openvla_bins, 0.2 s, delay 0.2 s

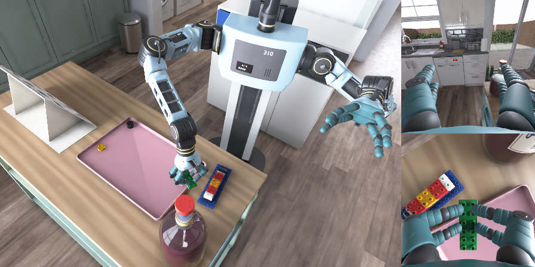R -37 173 929, 7 85 53, -89 29 -35, 10, tips 19 -14 107, 19 12 107, -19 18 109, -19 -18 109. L 370 5 630, -60 62 -51, -80 -44 40, 112, tips 19 66 131, 19 -66 131, -19 -66 131, -19 66 131. Base. Camera 1660, 6 -67 -74

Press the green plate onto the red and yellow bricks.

144 130 130 125 160 162 22 128 128 128 128 128 128 128 128 128 128 128 128 128 128 128 128 128 128 255 128 128 128 128 128 128 128 128 128 128 128 128 128 128 128
